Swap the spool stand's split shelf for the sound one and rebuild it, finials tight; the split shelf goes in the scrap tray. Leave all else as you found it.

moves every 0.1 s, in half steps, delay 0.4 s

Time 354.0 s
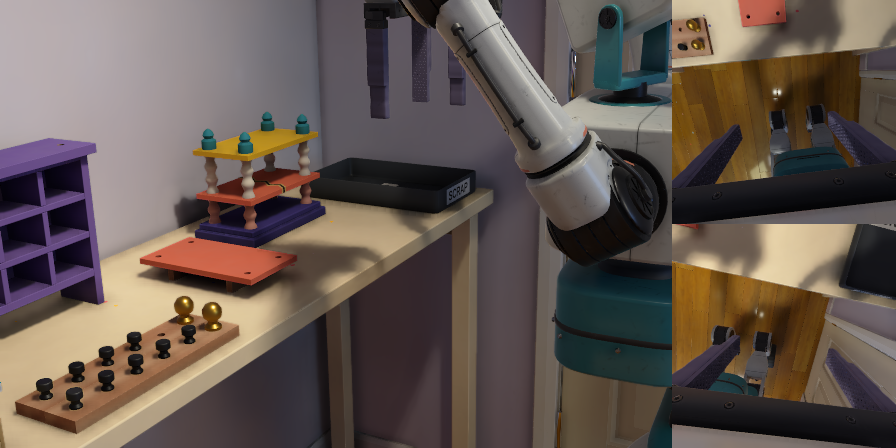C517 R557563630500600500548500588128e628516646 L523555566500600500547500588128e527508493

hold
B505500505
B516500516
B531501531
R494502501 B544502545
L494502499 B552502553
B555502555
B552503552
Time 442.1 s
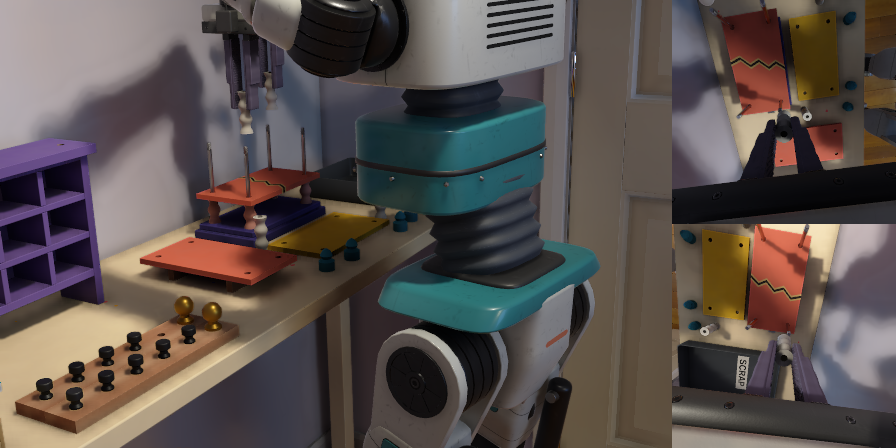C517 R469563693499600501414499552022e542504679 L461565641500600500585501448022e443494568

R579588485 L545578438
R560602488 L540588447
R544610492498500498500 L532594456
R531614494 L525600465e496540518
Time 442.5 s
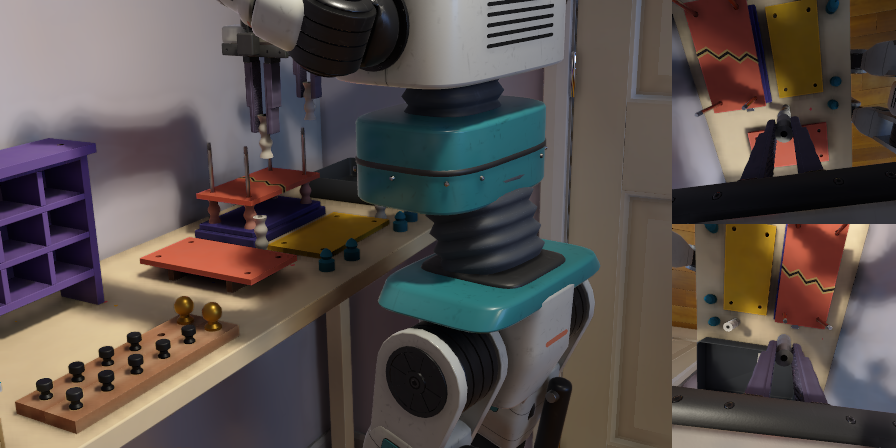C517 R489571689499600501415499552022e562504687 L471576627499600501585501448022e439494561

R521612497 L517602476e499544522
R512598498 L510590487e501544522
R504580499 L505572495e502540518
R500554500 L500548498e502528512
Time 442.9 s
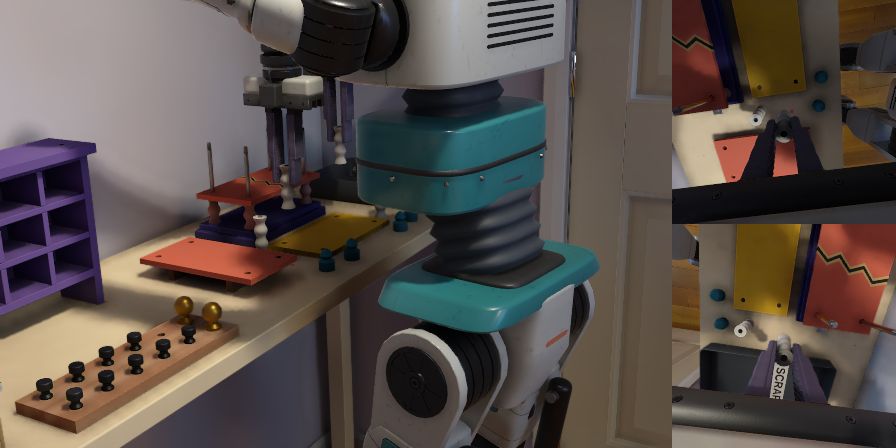C517 R501595686500600500415500552022e575513690 L479596616500600500585501448022e436500561

R500530500 L500528498e501516506
R500510500 L500512500e500506502
R500502500
hold
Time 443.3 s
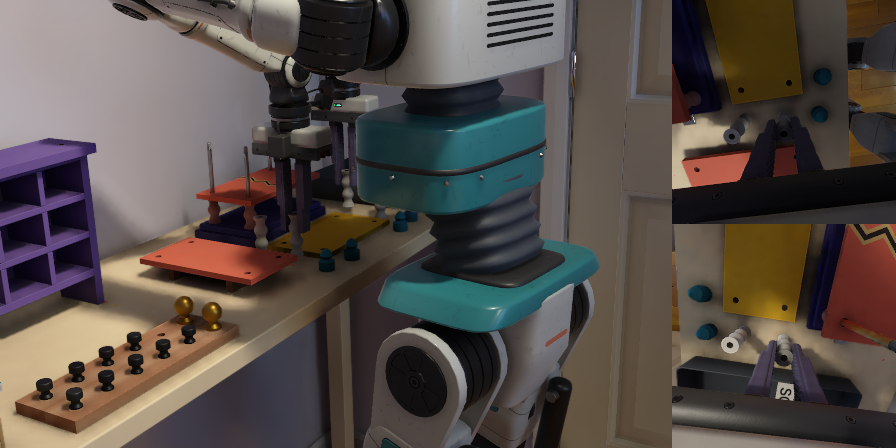C517 R504615686501600500415501552022e574521691 L481615613500600500585500448022e436509566

hold
R500502500500500500530 L500502500500500500530
hold
hold
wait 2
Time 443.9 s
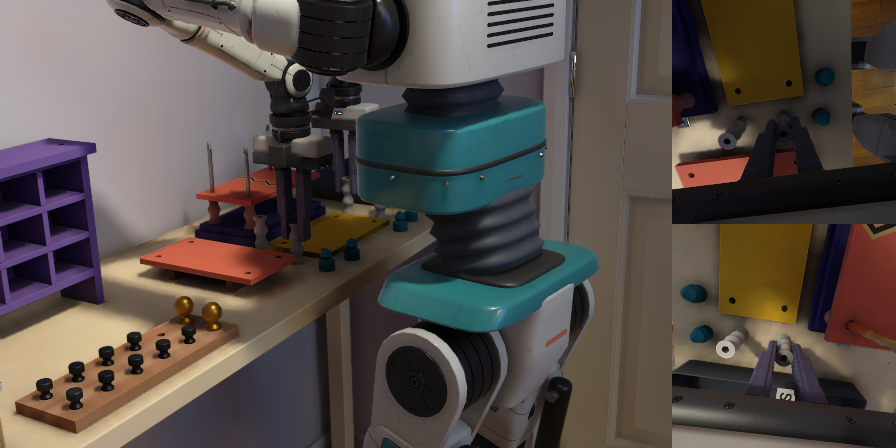C517 R504617686500600500415500552022e573523691 L481617613500600500585500448022e436511567

hold
L500498500
hold
R500486500 L500494500
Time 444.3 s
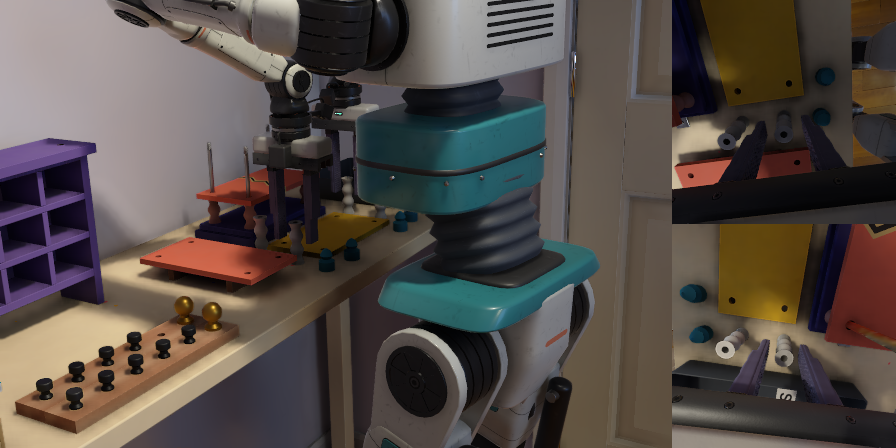C517 R504617686500600500415500552052e573523691 L481618613500600500585500448052e436512567

R500464500 L500482500
R500448502503494506500 L498468500500492500500
R500448500508484515500 L496458499498480500500
R499452496509478519500 L492450501496472501500
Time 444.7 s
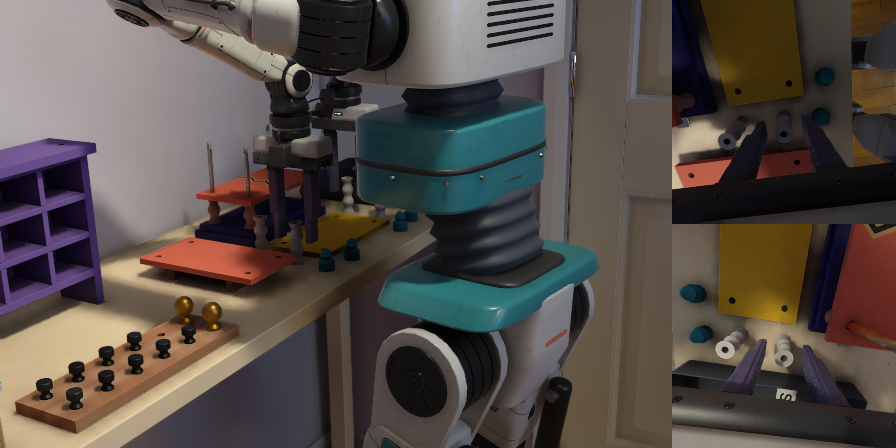C517 R504617686500600500415500552052e573523691 L481617613500600500585500448052e436511567

R492456487509474521500 L484446500496468501500
R483468477509474521500 L474448500498466502500e499464480
R476486468507474523500e529498496 L466460501498468500500
R475498462505472523500e523502497 L455472502496468499500
